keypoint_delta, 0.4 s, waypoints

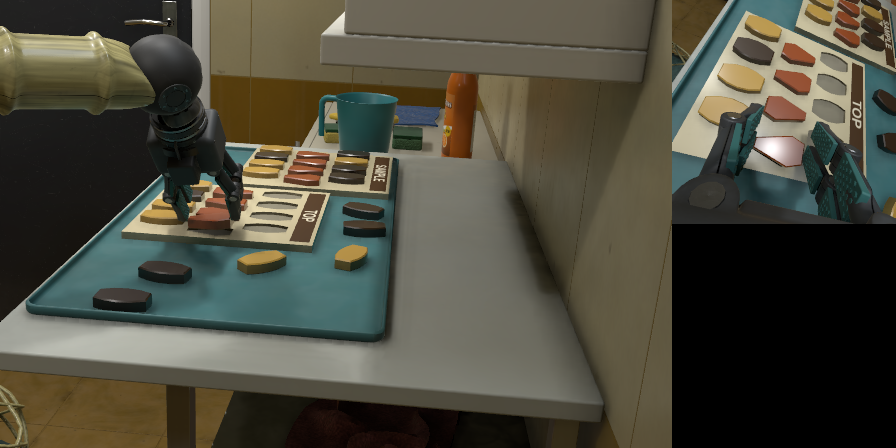R -151 334 1068, 14 79 60, 99 -10 -9, 57. Camera 390, 1 32 95, 100 -5 0

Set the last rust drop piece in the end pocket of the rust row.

R498505500507499500491501501
